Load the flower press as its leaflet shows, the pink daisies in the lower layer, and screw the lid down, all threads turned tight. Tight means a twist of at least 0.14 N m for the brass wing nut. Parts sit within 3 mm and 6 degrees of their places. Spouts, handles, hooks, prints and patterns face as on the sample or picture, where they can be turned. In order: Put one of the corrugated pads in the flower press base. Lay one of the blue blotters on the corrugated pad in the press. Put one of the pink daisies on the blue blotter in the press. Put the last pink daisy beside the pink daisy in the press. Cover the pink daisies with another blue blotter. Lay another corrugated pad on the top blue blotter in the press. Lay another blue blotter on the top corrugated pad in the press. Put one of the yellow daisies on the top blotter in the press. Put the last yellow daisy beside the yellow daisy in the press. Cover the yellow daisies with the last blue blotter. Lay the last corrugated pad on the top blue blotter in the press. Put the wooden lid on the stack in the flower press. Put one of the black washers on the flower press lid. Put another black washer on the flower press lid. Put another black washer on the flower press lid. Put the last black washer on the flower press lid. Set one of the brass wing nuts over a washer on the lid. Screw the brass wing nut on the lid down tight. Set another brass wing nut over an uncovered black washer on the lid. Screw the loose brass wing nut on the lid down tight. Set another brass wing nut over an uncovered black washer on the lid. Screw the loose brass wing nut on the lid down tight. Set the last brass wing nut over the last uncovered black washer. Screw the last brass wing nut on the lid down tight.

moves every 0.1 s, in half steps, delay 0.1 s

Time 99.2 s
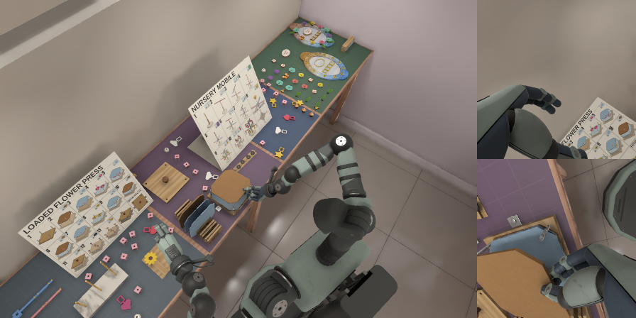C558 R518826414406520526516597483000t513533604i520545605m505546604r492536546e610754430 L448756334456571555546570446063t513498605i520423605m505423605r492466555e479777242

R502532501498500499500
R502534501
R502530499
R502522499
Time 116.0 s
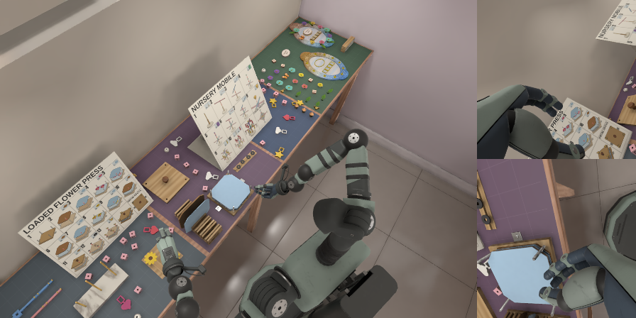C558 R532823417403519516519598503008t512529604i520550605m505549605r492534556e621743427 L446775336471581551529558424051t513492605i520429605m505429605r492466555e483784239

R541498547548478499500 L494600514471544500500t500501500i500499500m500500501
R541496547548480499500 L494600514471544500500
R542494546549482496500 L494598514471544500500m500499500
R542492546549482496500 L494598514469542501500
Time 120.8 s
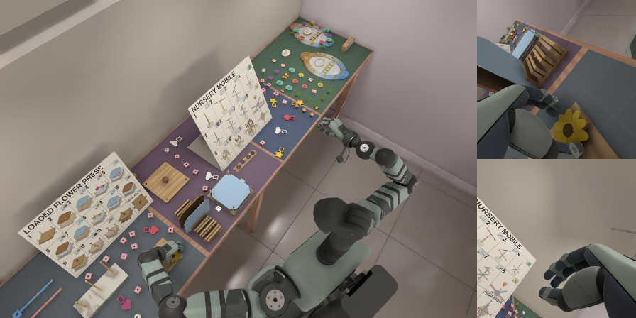C558 R593754451455570555456429555008t512529604i520550605m505549605r492534556e677777401 L443848344501600499441500419050t513492604i520429605m505429605r492466555e461763280

hold
hold
hold
hold
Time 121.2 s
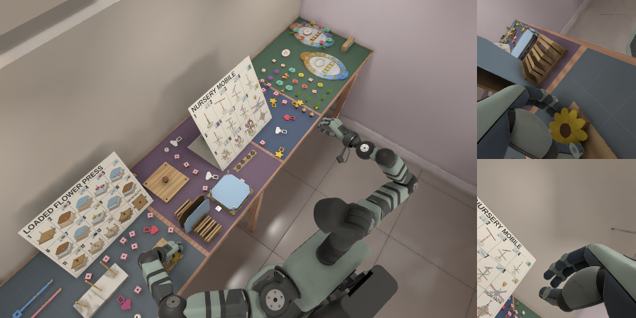C558 R593754451455570555456429555008t512529604i520550605m505549605r492534556e677777401 L443849344500600499441500419050t513492604i520429605m505429605r492466555e461763280

Lt500496500i500504500m500504500
L499498498t500495500i500505500m500505500
Lt500495500i500505500m500505500
Lt500495500i500505500m500505500
L501500498t500496500i500505500m500505500
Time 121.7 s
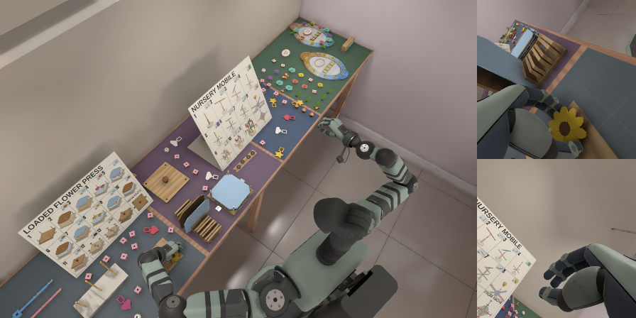C558 R593754451455570555456429555008t512529604i520550605m505549605r492534556e677777401 L443849344500600499441499419043t513489604i520434605m505433606r492466555e461763280

Lt500496500i500505500m500505500
Lt500496500i500505500m500505500
Lt500496500i500505500m500506500
Lt500495500i500505500m500506500
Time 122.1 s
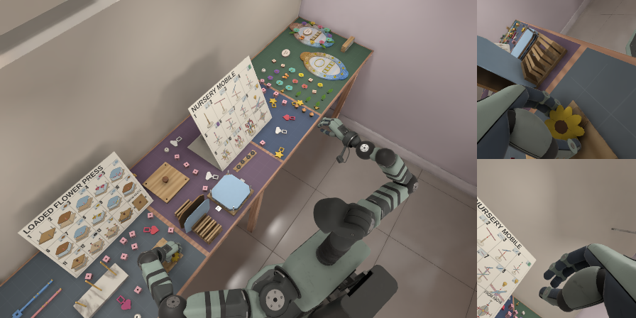C558 R593754451455570555456429555008t512529604i520550605m505549605r492534556e677777401 L443849344500600499441500419034t513486605i520440605m505440606r492466555e461763280

Lt500495500i500505500m500506500
Lt500495500i500505500m500503500
Lt500499500m500500499
Lt500495499i499502499m500503498
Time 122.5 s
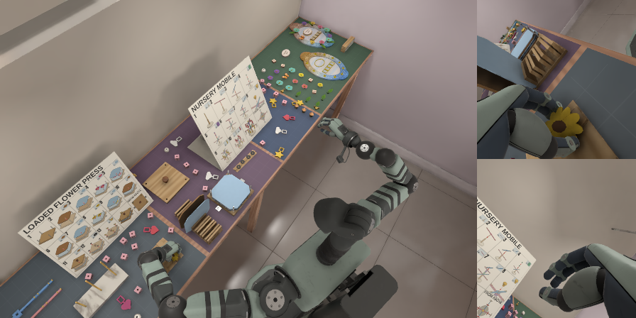C558 R593754451455570555456429555008t512529604i520550605m505549605r492534556e677777401 L443848344500600499441500419025t512483605i520445606m505445606r492466555e461763280

Lt501493499m500504499r500500498
Lt501492498i499503499m500504499
L499500496r500500498
L498500494r500500498
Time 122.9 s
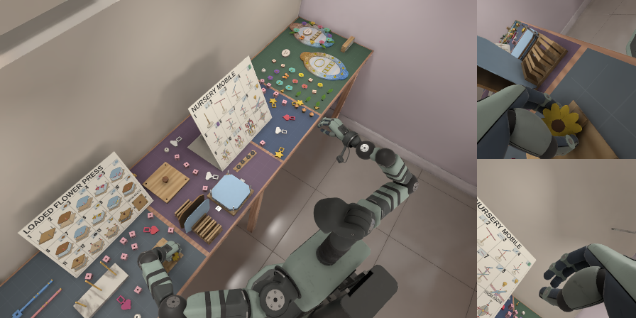C558 R593754451455570555456429555008t512529604i520550605m505549605r492534556e677777401 L443848344500600499441500419021t513481604i519447605m505446605r492466553e461763280

L496502493t500496500m500504499r500500498
L496500493m500505499r500500498
L496498493t500498500r500499498
L498494492m500505498
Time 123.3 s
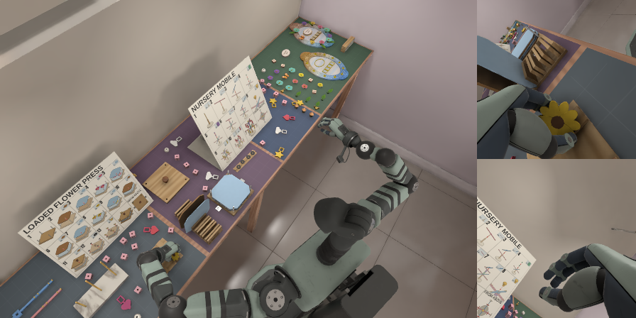C558 R593754451455570555457429555008t512529604i520550605m505549605r492534556e677777401 L442848343500600499441500419019t513478604i519447605m505446606r492466551e461763280

L498492492t500496500i500503500m500506498
L498492492
L496496495t500496499i500502500
L496498495t499500500i501500500m500499501r500501506
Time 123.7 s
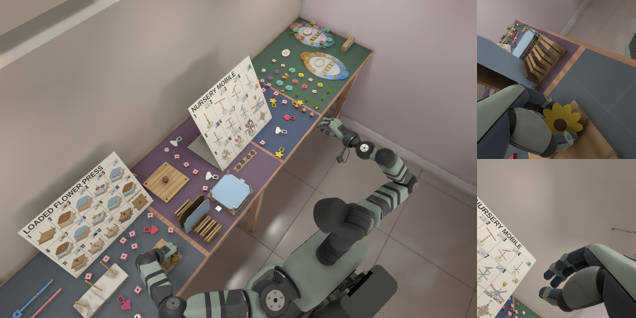C558 R593754451455570555456429555008t512529604i520550605m505549605r492534556e677777401 L441847342500600499441500419012t513475604i519450605m505451604r492465550e461762279

L498498494t500498500i501503500m500502501
L498498494t500498501m500503501
Lt500497501i500504501m500504501
Lt500496500i500504500m500505500
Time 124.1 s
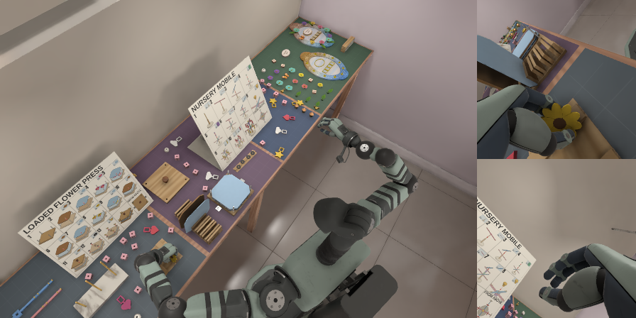C558 R593754451455570555456429555008t512529604i520550605m505549605r492534556e677777401 L440847341501600499441500419008t513473604i520453605m505453605r492466555e461762279

Lt500495500i500505500
L501496498t500498500i499503500m500501500
L501492496t500494498i499503499m500502499r500500499
L498486494t500493497r500500497
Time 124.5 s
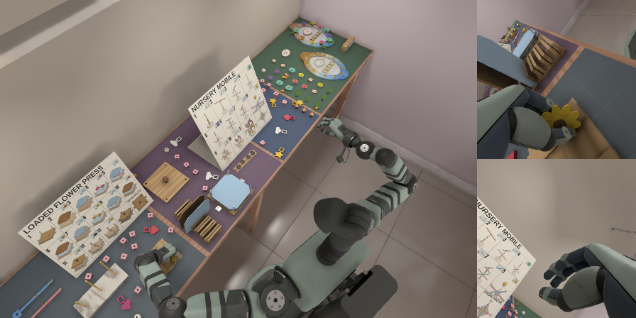C558 R593754451455570555456429555008t512529604i520550605m505549605r492534556e677777401 L440847341501600499441500419003t513471605i521456606m506456606r492466556e461762278

L496478495t501492497i499504498m499505498
L498476494t501493498
L498482494r500500498
L499490496i499503499r500500498
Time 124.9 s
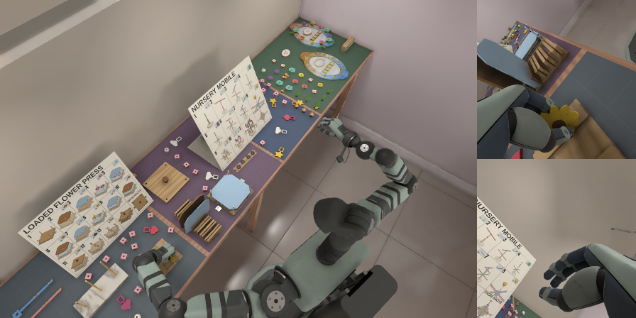C558 R593754451455570555456429555008t512529604i520550605m505549605r492534556e677777401 L440843340501600499441500419000t513470604i520457605m505457605r492466553e462761277

L499494498
Lr500499498
hold
hold
